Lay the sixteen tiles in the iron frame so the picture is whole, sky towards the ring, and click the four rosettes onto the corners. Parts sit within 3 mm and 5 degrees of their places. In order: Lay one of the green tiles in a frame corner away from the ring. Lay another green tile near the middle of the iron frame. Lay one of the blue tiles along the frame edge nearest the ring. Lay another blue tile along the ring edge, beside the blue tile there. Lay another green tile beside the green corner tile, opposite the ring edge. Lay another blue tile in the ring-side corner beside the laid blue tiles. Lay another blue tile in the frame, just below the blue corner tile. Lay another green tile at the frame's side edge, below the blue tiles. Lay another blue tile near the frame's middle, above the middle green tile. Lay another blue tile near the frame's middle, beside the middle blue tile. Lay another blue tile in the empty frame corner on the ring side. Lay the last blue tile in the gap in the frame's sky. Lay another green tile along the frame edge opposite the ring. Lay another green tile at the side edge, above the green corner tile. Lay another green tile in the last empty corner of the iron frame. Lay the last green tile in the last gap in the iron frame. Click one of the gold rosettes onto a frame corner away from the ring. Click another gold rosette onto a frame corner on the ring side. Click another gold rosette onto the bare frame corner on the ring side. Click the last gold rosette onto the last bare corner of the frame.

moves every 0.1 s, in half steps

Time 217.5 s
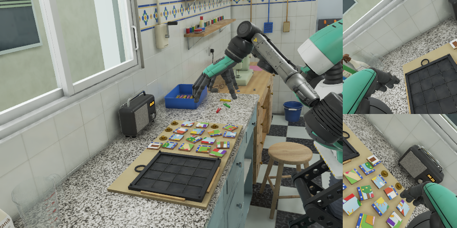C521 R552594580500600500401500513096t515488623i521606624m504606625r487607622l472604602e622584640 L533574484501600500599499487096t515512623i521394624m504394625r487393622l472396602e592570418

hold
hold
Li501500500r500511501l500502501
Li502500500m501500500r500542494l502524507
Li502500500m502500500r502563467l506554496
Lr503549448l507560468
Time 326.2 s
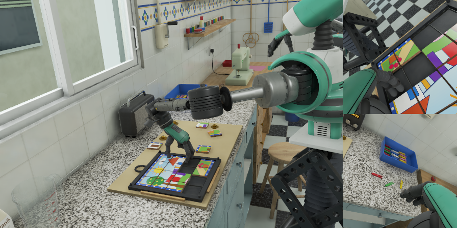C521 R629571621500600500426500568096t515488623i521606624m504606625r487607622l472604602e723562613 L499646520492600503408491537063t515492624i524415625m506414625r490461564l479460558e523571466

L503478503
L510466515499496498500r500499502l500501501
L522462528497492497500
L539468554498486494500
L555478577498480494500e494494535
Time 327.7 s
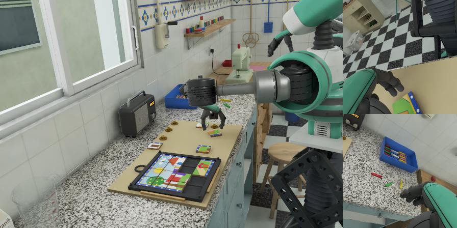C521 R629571621500600500426500568096t515488623i521606624m504606625r487607622l472604602e724562613 L540641578500600498401500486063t515492624i524415625m506414625r490460566l478461559e523573499

L516512521503494500500
hold
hold
hold
L500512500
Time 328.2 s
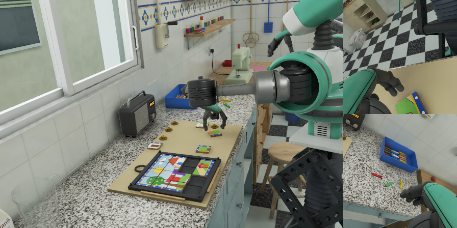C521 R629571621500600500426500568096t515488623i521606624m504606625r487607622l472604602e723562613 L542643580500600499401500483063t515492624i524415625m506414625r490460566l478461559e523574500

L501524502502502499500
L501528502
L500522500
L500518500
L500512500
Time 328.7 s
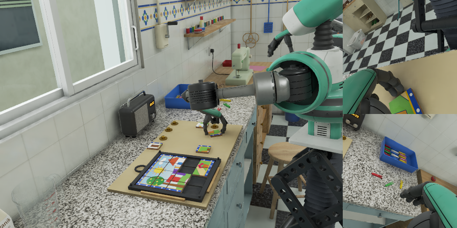C521 R629571621500600500426500568096t515488623i521606624m504606625r487607622l472604602e723562613 L543649581501600500401501484063t515492624i524415625m506414625r490460566l478461559e524577501

hold
Lt500497500i500503500m500503500
Lt500491500i500509500m500508500
Lt500498500i500501500m500501500
Lt500493500i500502500m500503500r500500499l501500499
Lt500491500i500502500m500503500r500500497l501500497
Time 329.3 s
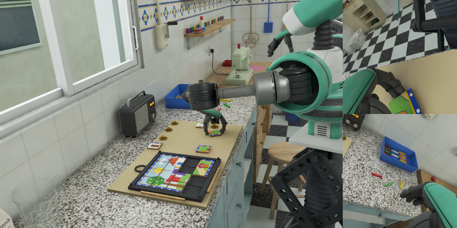C521 R629571621500600500426500568096t515488623i521606624m504606625r487607622l472604602e723562613 L543649581501600500401501484056t515489624i524419625m506418625r490460566l479461559e524578501

L500492500
L499482496500498500500i500503499m500504499r500500497l501500497
L495468483500494500500t501493499i499505500m500504499r500500497
L490460464500490497500l500500498e487476452
L481454436502482496500r500500497l500499498e485472417
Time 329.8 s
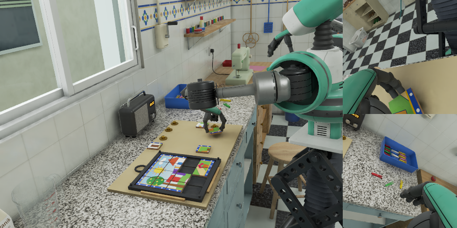C521 R629571621500600500426500568096t515488623i521606624m504606625r487607622l472604602e723562613 L542644577501600500402501480051t515486624i523420626m506420625r491460561l479461555e522575496

L472458410502474496500e489474385
L466474386502466496500e501482356
L464490372499462496500r499499499l500499499e515492351
L462498366499460496500e534494345
L460500364500460494500e551498352
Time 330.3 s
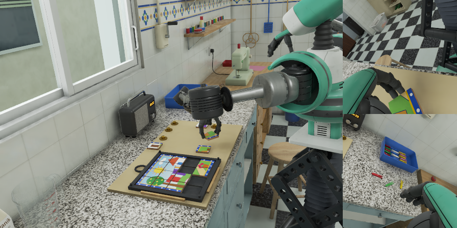C521 R629571621500600500426500568096t515488623i521606624m504606625r487607622l472604602e724562613 L533638549504600502412504452051t515486624i523420626m506420625r490459559l479459553e524571461

L460500364502460496500t500492499i500504499r500499499l500499499e566496360
L462502363500460497500
L460500364500460497500
L460500364500460497500
L459500366502460496500
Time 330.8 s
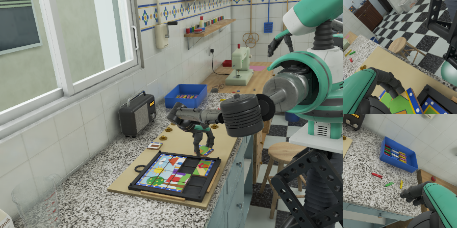C521 R629571621500600500426500568096t515488623i521606624m504606625r487607622l472604602e724562613 L523638514505600506435508425051t515486624i524420625m506420625r490458558l478458552e545569429

L462504369502460496500e592498429
L465514379502464499500
L471526395502470499500
L478528421500478500500
L485522449499484498500
